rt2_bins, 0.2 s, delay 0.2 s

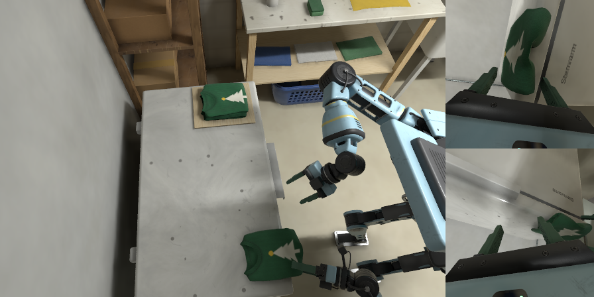R 508 -123 928, 68 9 -73, -48 80 -35, 72. L 543 115 861, 91 -34 -25, -27 -1 -96, 90. Base. Camera 772 231 1940, -2 -48 -88, -100 8 -3

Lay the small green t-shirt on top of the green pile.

0 127 141 122 108 116 148 73 128 128 128 128 128 128 47 128 128 128
